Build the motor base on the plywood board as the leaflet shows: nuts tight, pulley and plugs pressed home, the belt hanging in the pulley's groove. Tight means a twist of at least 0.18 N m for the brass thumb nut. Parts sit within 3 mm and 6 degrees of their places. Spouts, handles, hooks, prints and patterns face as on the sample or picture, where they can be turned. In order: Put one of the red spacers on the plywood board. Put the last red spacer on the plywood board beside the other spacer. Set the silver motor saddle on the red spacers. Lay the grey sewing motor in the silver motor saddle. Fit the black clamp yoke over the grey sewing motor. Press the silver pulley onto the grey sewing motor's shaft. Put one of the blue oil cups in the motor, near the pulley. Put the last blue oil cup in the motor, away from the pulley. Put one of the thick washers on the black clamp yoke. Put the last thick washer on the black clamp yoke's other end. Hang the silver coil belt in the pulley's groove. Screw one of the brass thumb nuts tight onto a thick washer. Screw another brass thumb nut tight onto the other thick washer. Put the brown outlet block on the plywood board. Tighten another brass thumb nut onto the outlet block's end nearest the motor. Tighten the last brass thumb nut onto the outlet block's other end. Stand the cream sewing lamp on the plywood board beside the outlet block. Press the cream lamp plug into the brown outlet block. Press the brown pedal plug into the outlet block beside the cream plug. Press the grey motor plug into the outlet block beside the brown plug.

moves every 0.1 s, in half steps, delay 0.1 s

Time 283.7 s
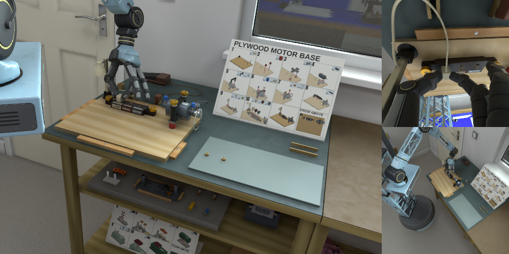C528 R447640561494590458591487461013t500482675i530599675m500518677r470595677e401490533

R500496500
R499496498
hold
hold
Rt500515494m500477490
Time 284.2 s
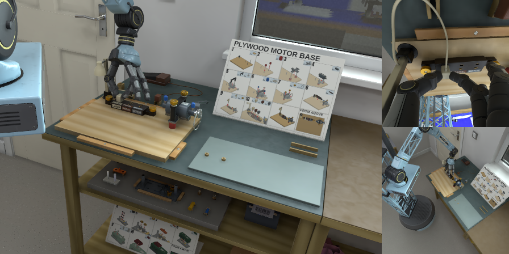C528 R447639561494591458591487461014t500481675i530599675m500519678r470595677e401489532

R500498500t500499500m500499500
Rm500501500
hold
Rt500500499
Rt500499499m500500499
Rt500498499m500501499
Rt500498500
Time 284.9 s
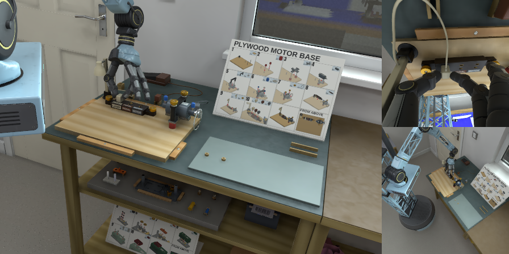C528 R447639561494591458591487461019t500479675i530599675m500521678r470595677e401489532

Rm500501500
hold
Rm500500501
Rm500499500
Rm500499500
R502494499t500496500i500507496m500503500r500509496
R504480499t500494500i500515491m500504500r500517491
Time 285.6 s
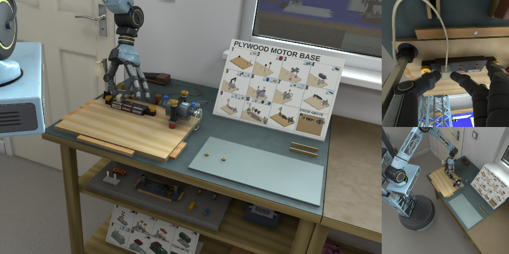C528 R447639561494591458591487461021t500478675i530599675m500522678r470595677e401489532

R511468496i500519487m500504500r500517490
R523464488t500497501i500516488r500513491
R535464495503500501500t500498501r500511492
R541460511509500505500i500506495m500501500r500511491
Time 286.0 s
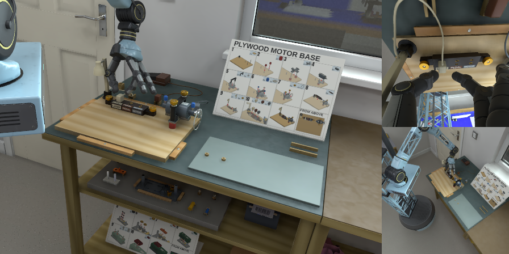C528 R449633561495591458591487461030t500472675i530618663m500526678r470613667e402485530

R555468530515500509500i500504497r500508493e549482489
R570490541518500512500r500504496
R580508550521500515500r500505496
R586512552524498516500i500501499r500503497
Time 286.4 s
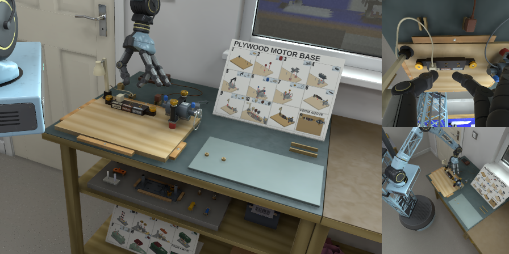C528 R460628566489594467592496460032t500471676i530624658m500526678r470620661e412482528

R582512549526498516500r500504496
R577514547525500514500r500502498
R557522535519502510500
R528532517i500502498
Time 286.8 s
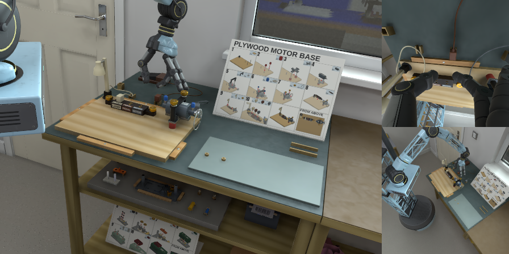C528 R480631578478596484591515462032t500471676i530623659m500526678r470625657e437488526

R504528505
R498514501502500499500
Ri500503497
hold
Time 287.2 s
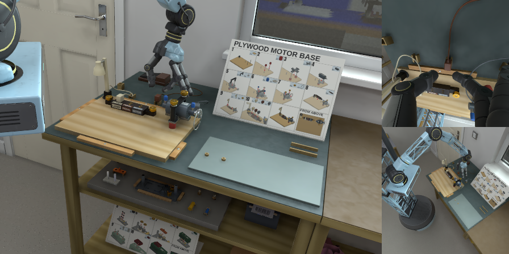C528 R481636580477596487591517462032t500471676i530622659m500526678r470625657e439490527

hold
R500514500
R502528499500502500500
R502534499
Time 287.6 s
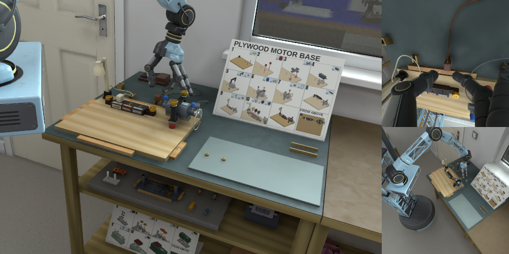C528 R481637580477596487591517462032t500471676i530623659m500526678r470625657e439491527

R500530500
R499526498
R500520500
hold
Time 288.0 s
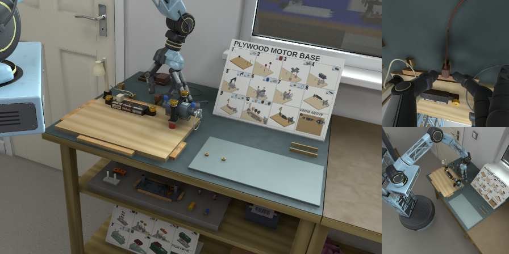C528 R481643579477596487591517461032t500471676i530623659m500526678r470625657e440495529

hold
hold
hold
Rt500502500i500502498m500499500
Rt500505500m500495500
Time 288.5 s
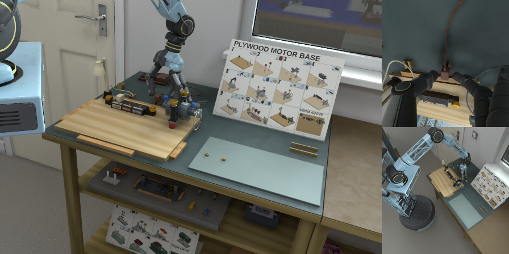C528 R481645580477596487591517461032t500471676i530622659m500526678r470625657e441496529

Rt500505500
Rt500505500m500495500
Rt500505500m500495500
Rt500505500m500495500
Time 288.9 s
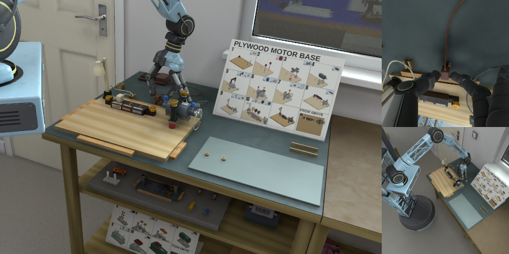C528 R481645580477596487591517461021t500477676i530622660m500521678r470625657e441496529

Rt500505500m500495500
Rt500506498m500491497r500499501
Rt500518492i500499500m500474488r500493506
Rt500528486i500496503m500459477
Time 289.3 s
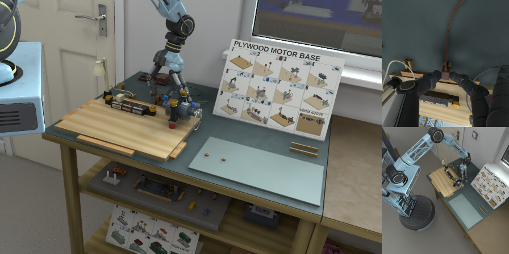C528 R481644580477596487591517461016t500479676i530621660m500519678r470624657e441496529

R500498500t500530485i500493505m500456474r500492506
R500484500i500494504r500492506e491492499
R500466500i500497502r500492506
R499446498i500499500r500492505
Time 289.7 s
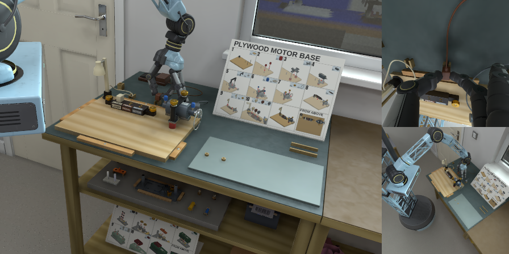C528 R481642580477596487591517461013t500482675i530608670m500518678r470614665e440495529

R498434494r500492505
R484430483r500492505
R465434467r500492505
R446454446500500500500i500505497r500492505
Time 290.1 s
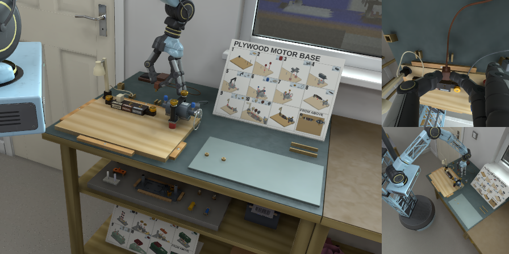C528 R479629577477596488591517461013t500482675i530603674m500518678r470605671e437486525

R434478432500502500500
R430492427500502500500e458442470
R431496431
R442514441
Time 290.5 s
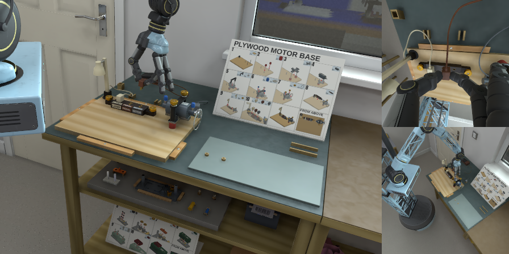C528 R465624563477597489590517460013t500482675i530607671m500518678r470598675e428471518

R458536454
R478544477
R493540492500500500500
R500522500
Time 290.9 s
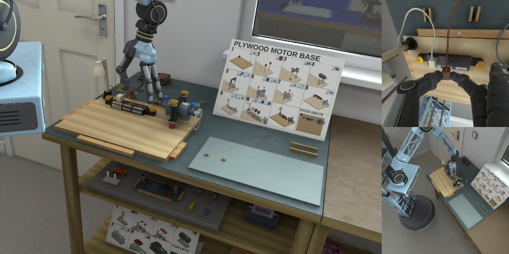C528 R457631555477597488590516460013t500482675i530607671m500518678r470598676e426468516

hold
hold
hold
R497502503494498491500
R493506505490498485500
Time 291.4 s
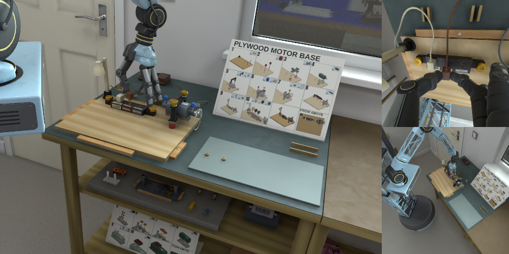C528 R458633555478597488590516460013t500482675i530607671m500518678r470598676e425471518

R490508506489496483500
R495510504492496486500
R499510503
R498510501
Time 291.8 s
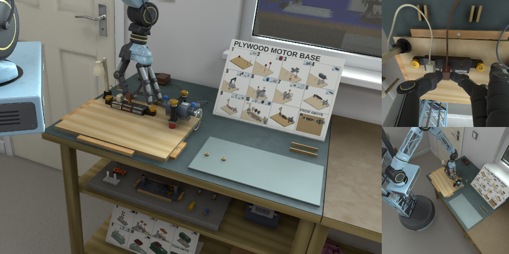C528 R457635556488598481592504462013t500482675i530608671m500518678r470598676e416473522

R500506500
hold
hold
R500502500
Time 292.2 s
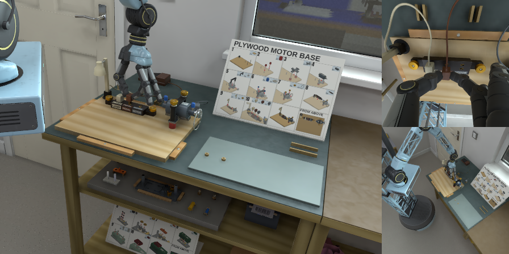C528 R456636556489598481592503462013t500482675i530608671m500519678r470598676e416474523

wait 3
R501502502499500498500
hold
R501502504
hold
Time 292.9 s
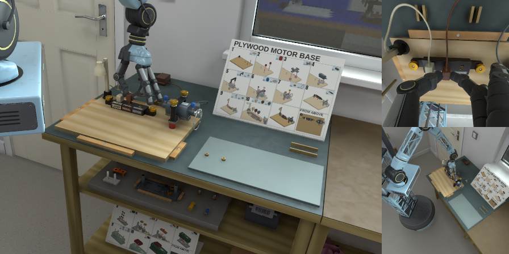C528 R456636557490598481592502462013t500482675i530608671m500519678r470598676e415474523

R501502504
R501502502
R502502499
R501504497
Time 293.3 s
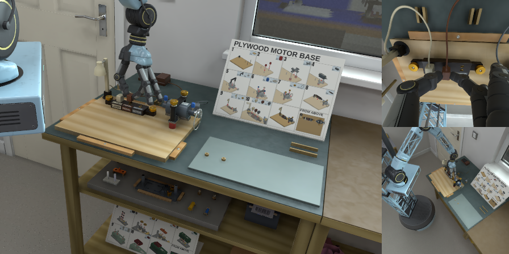C528 R457636557490598481592502462013t500482675i530608671m500519678r470598676e415475523

R499504498
hold
R499502498
hold
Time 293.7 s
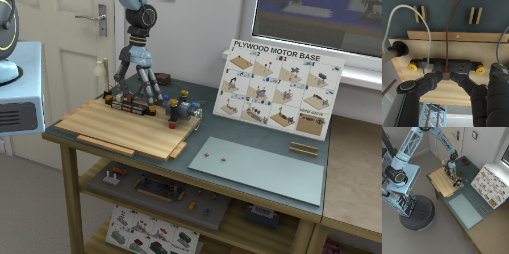C528 R457637557490598481592502462013t500482675i530608671m500519678r470598676e415475523

hold
R499508498
R499514498
R500518500
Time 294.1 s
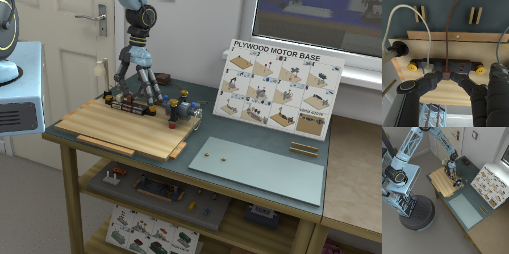C528 R457637557490598481592502462013t500482675i530608671m500519678r470598676e415475524

R500518500
R499522498
R499522498
R499520498
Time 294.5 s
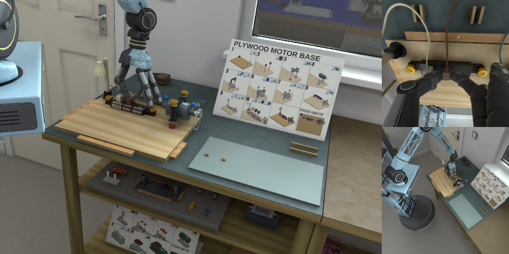C528 R457640557490598481592502462013t500483674i530608671m500519678r470598676e416477525

R500518500
R499508498
R499498498
R499496498
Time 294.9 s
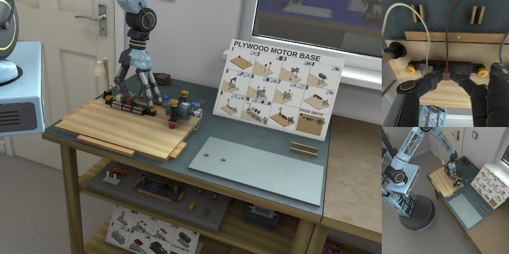C528 R457639557490598481592502462013t500483674i530608671m500519678r470598676e416477525

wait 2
R500498500t500514494m500476490
R502500499t500500499m500499500
Rt500499500m500501500
hold
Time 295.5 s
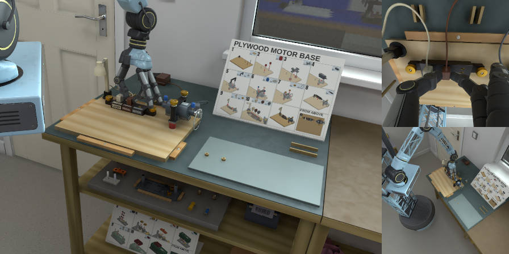C528 R457639557490598481592502462016t500481675i530608671m500520678r470598676e416477524

Rt500499500
Rm500500499
Rt500498500m500502500
R499498498t500498500m500501500
R499486498t500493500i500503498m500504500r500505497
R500468500t500490501i500508494m500505500r500514491
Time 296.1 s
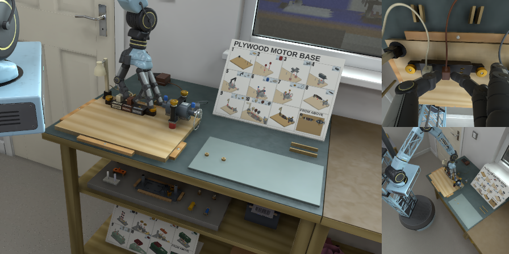C528 R457639557490598481592502462019t500480674i530608671m500522678r470598676e416477524

R500448500500498500500t500491501i500511492m500504500r500516490
R504438500500492500500t500496501i500508494r500516489
R519452503499472498500r500514490e491476482
R532472504501452497500i500505496r500510492e496488491
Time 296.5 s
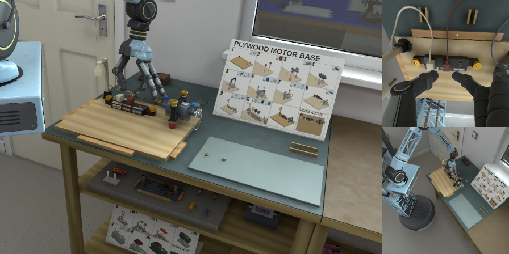C528 R457630557490598481593502464032t500471675i530615665m500526678r470614666e414470520

R537488507501440497500i500505495r500506495
R538492504500438496500i500505495
R540492503502438495500i500505496
R538492504502440495500i500503497r500501499
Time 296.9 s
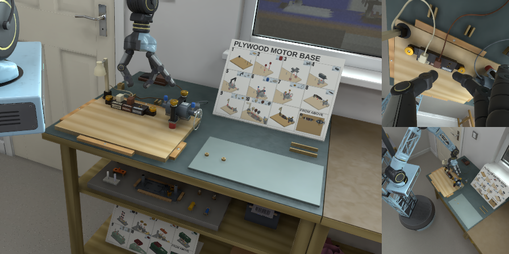C528 R465625558500598480600500504032t500471676i530618663m500526678r470624658e415468518

R538492504502440495500i500503497
R538492504502440495500i500505496
R540492503502438495500i500503497
R540492503502438495500
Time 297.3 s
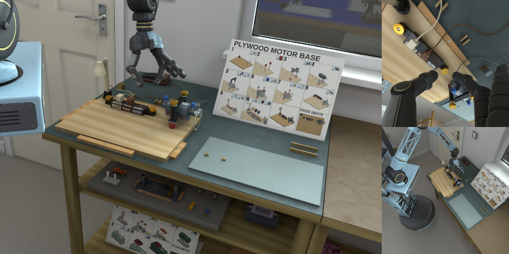C528 R474624559512598484588497548032t500471676i530618663m500526678r470625657e419465515

R538492504502440495500i500505496
R538494504502440495500i500504497
R540492503502440495500
R539492501503440497500i500505496
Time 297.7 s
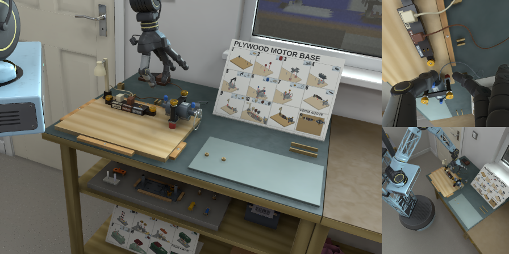C528 R482622560521598494556494582032t500471676i530620662m500526678r470625657e425462511

R539492501504440499500i500504496
R539492501504442500500
R539492501503444503500i500503497e573488457
R538494502503446503500i500503497e566494460
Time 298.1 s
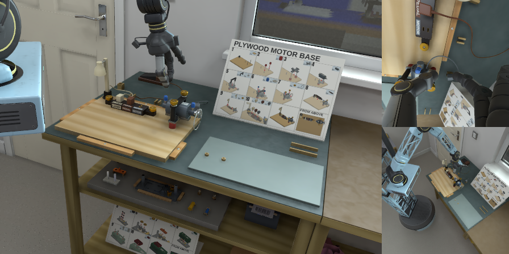C528 R491621561522597506514491599032t500471676i530621660m500526678r470625657e436458503

R538494502503448503500e564496461
R538494502503448503500e565498459
R538492502505448502500i500503497e569502457
R538494502505448502500e573506456
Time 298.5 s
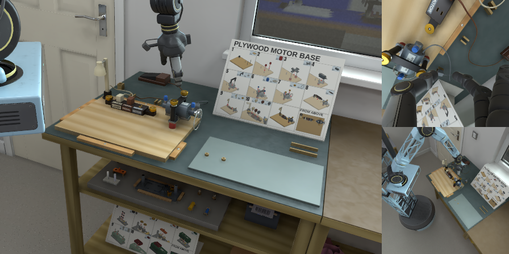C528 R499619562516597515475489596032t500471676i530620661m500526678r470625657e450457495

R538494502503446503500e573510456
R538494502503446503500i500503497e571514456
R538494502503448503500e569518457
R527496502503464503500i500503497e552514468
